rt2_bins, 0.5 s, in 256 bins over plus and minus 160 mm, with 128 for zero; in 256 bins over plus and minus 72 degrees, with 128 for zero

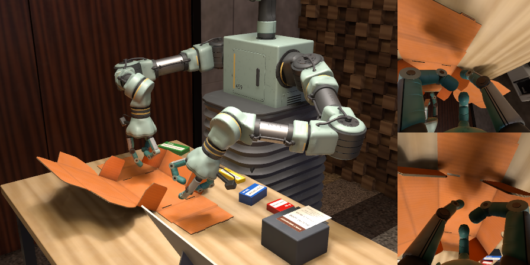R 502 -50 72, 2 2 -100, -94 33 -2, 14, tips 0 -8 151, 17 9 108, -16 10 109. L 546 237 86, 32 -41 -85, 61 78 -14, 10, tips 0 0 147, 16 -9 108, -17 -10 109. Base. Camera 1166 1147 657, -56 -76 -34, -80 60 -1

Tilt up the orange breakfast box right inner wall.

0 130 39 117 110 117 137 237 128 130 127 128 128 128 128 128 128 106 158 113 184 131 90 238 128 128 128 128 128 128 128 128 128 128 128 128
